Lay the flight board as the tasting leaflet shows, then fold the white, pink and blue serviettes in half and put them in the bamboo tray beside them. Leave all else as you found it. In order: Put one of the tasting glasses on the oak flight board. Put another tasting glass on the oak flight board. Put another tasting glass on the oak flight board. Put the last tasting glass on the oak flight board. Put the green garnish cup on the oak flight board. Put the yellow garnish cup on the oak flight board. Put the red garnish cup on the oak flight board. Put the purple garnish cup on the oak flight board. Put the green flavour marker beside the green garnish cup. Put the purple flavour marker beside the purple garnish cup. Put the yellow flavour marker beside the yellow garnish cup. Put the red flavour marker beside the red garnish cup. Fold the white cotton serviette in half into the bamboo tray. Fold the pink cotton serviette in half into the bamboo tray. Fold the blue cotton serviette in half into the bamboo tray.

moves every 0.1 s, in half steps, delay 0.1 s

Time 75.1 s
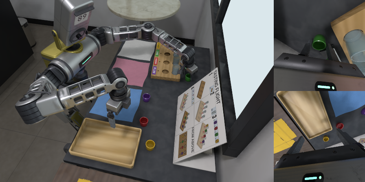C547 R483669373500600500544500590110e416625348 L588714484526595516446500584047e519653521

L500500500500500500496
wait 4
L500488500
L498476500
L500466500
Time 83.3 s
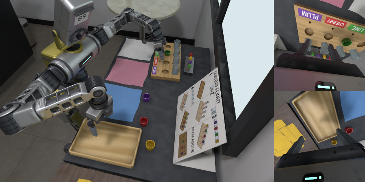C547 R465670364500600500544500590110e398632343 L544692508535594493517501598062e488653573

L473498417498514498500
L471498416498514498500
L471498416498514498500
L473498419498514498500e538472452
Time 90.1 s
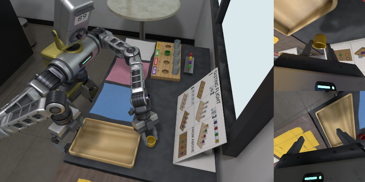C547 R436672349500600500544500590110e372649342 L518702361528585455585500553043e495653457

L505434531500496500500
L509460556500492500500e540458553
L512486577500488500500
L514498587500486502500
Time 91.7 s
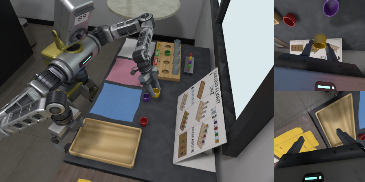C547 R436672349500600500544500590110e372649342 L528690429543585468560500580043e516636516

L512500587502486500500
L512500587500486500500
L514498587500486500500e477506577
L514498587502486500500
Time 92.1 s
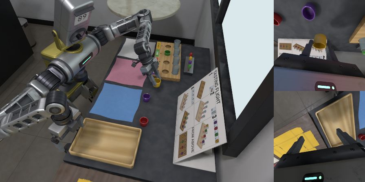C547 R436672349500600500544500590110e372649342 L531690449545585472551501586043e513638533

L514500585502486500500
L518500586500486500500
L520500586500486500500
L522500587500486500500
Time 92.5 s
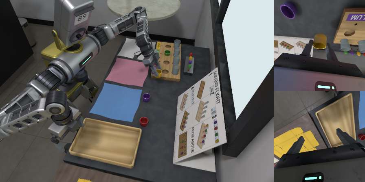C547 R436672349500600500544500590110e372649342 L535690471548585478540501592043e504643555

L523500585502486500500
L525500585502486500500
L527502583500488500500
L527502583500486500500
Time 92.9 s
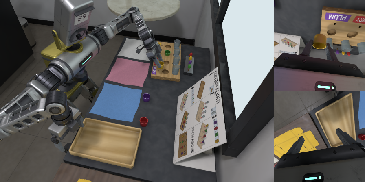C547 R436672349500600500544500590110e372649342 L540690487550585483532501595043e496648565

L527502585502486500500
L527500585502486498500
L527500583500486498500
L527502583500486500500
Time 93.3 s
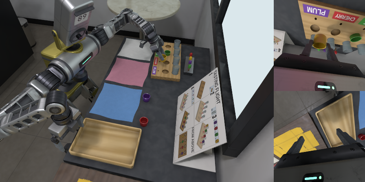C547 R436672349500600500544500590110e372649342 L546690506551585488522500598043e486655574

L527502585500486500500
L527500585500486500500e463524518
L525500583500488500500e468526511
L525502583502488500500
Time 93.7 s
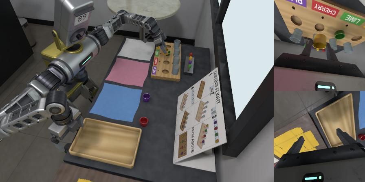C547 R436672349500600500544500590110e372650342 L552691525552585493512501599043e476660580

L527500585502486500500
L527502585500486500500
L525502583500486500500
L525500583500486500500
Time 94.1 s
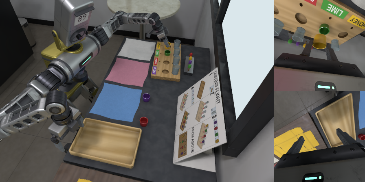C547 R436672349500600500544500590110e372649342 L558691544552585498502501600043e471664582

L527500583500486498500e494508501
L527502585500486498500e498508500
L523508581500488500500e500502500
L517526559502490500500e496500501
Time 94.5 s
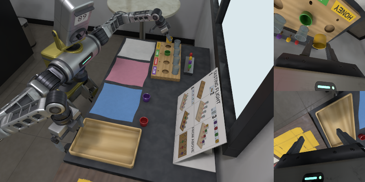C547 R436672349500600500544500590110e372649342 L564692565552585504491501600043e469665582

L511544534502494500500e494506501
L506546515
L501538504
L498528500
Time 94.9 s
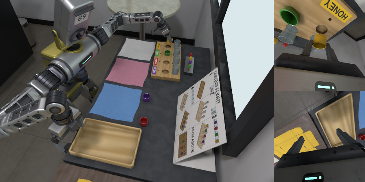C547 R436672349500600500544500590110e372649342 L566701570552585506488500599043e468666583

L498522500
L500520500
L500518500
L500510500
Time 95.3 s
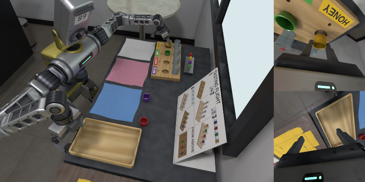C547 R436672349500600500544500590110e372649342 L565706570552585506488500599043e467667583

hold
hold
L498500498
L496502497
L496502499
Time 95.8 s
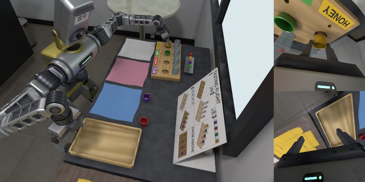C547 R436672349500600500544500590110e372649342 L565707570552585506488500599043e467667583

L498504502
L500506500
L500510500
L500510500
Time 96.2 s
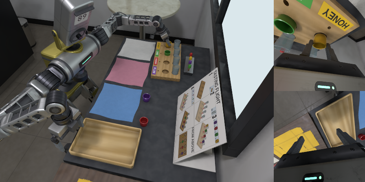C547 R436672349500600500544500590110e372649342 L565708570552585506488500599043e466667583

L500510500
L500510500
L500510500
L500506500
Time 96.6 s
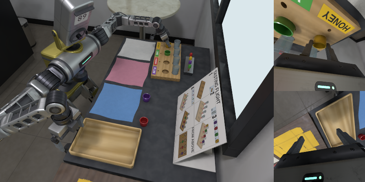C547 R436672349500600500544500590110e372649342 L565710570552585506488500599043e466667583

L500502500
hold
hold
L500500500500500500519
hold
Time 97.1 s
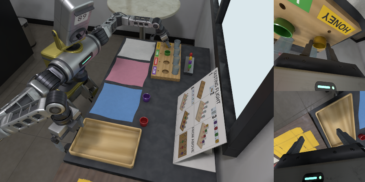C547 R436672349500600500544500590110e372649342 L565711570552585506488500599043e466667583

hold
hold
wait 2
L496488499
L494476499
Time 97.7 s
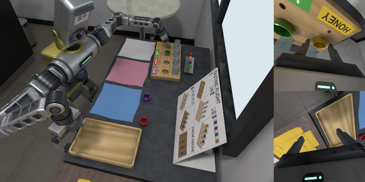C547 R436672349500600500544500590110e372649342 L565711570552585506488500599062e466667583

L490468498
L488462498
L486456500
L485452495
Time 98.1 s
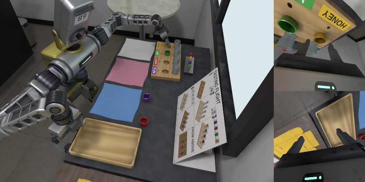C547 R436672349500600500544500590110e372649342 L562703569552585506488500599062e465667583

L480454474500502500500e498508500
L475460451500504502500e504504499
L473476431499506504500e506498499
L473490419501508504500e515494496
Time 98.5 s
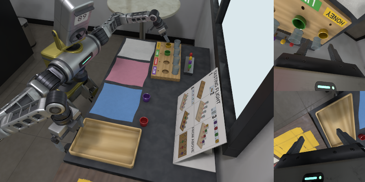C547 R436672349500600500544500590110e372649342 L558694564552585505489500599062e465668583

L473496415501510504500
L473498415499510506500
L471500414499510506500
L471500414499510504500
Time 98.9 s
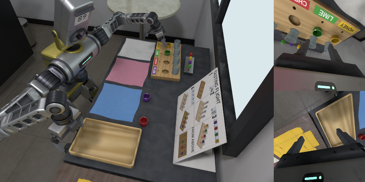C547 R436672349500600500544500590110e372649342 L552692545549587502496499600062e468666583

L473498415499508504500
L473498415499508506500
L473498415499510506500
L471498416499510504500
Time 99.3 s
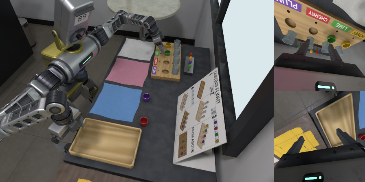C547 R436672349500600500544500590110e372649342 L545692524545589499504500600062e478660579

L471498416501510504500
L473498415501510504500
L473498415499510504500e551460460
L471498414499508506500
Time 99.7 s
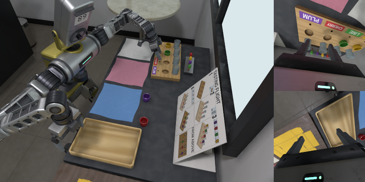C547 R436672349500600500544500590110e372649342 L540692507543590497510499599062e487655574

L471496414499508504500
L471498414499510504500
L473498415499510504500
L473500415499510506500
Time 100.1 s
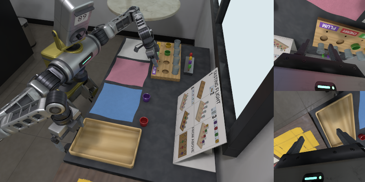C547 R436672349500600500544500590110e372649342 L533691486539592494518499598062e501644558

L475500415499510506500
L475502415499512504500e537470423
L475502415501512504500e533472420
L475502415501510504500e529478420
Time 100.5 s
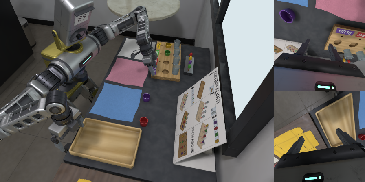C547 R436672349500600500544500590110e372649342 L527691467535593491526499597062e510637541

L476504413499512504500e524482417
L476504413502512502500
L475504415502512502500
L475504415499512504500
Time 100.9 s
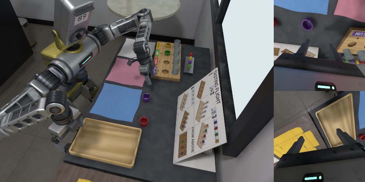C547 R436672349500600500544500590110e372649342 L522692450532594490533499594062e514635527

L475504415499512504500
L475504415501510504500e498496415
L475504415501510504500e491494416
L475502415502512502500
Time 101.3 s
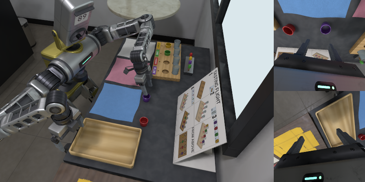C547 R436672349500600500544500590110e372649342 L516693428528595488542499591062e514634503

L475502415500512502500
L475504415499512504500
L477510415501512504500
L481516420501510504500
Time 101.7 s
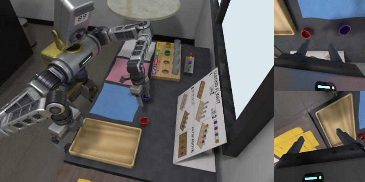C547 R436672349500600500544500590110e372649342 L511694412525596487549499587062e512636489

L491532442500506502500
L503546466498504500500
L508542485e498518488
L507528495
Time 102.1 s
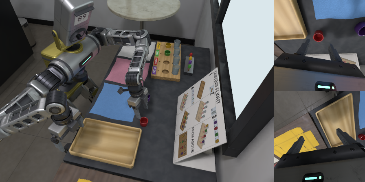C547 R436672349500600500544500590110e372649342 L509702398522597486554500584062e508642476

L504512499
L502504500
hold
hold
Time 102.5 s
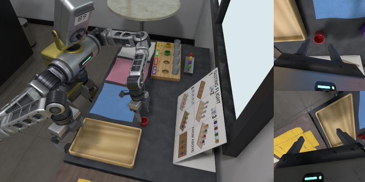C547 R436672349500600500544500590110e372649342 L510704398522596486554500584062e508643476

L500508498
L503518496
L503524496
L504524499
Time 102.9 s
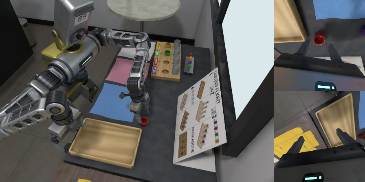C547 R436672349500600500544500590110e372649342 L511707397522596486554500584062e508645475

L505526497
L503526496502500502500
L503522496
L502518498
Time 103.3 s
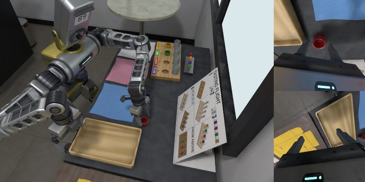C547 R436672349500600500544500590110e372649342 L511712396521597487554500584062e508647475

L500512498
hold
hold
hold
L500498500500500500496
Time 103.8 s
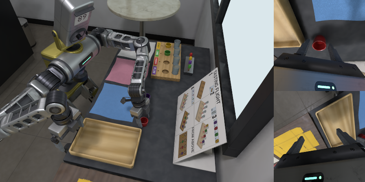C547 R436672349500600500544500590110e372649342 L511714396521597487554500584062e508649474

hold
L502500500500500500496
hold
L500500502500500500496
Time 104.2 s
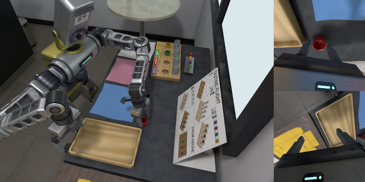C547 R436672349500600500544500590110e372649342 L512714396521597487554500584055e508649474

hold
L500500500500500500496
hold
L500500500500500500496
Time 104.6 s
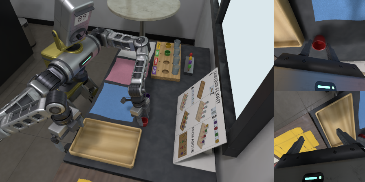C547 R436672349500600500544500590110e372649342 L512714396521597487554500584047e508649474

hold
L500500500500500500496
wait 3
L500490500
L500478500
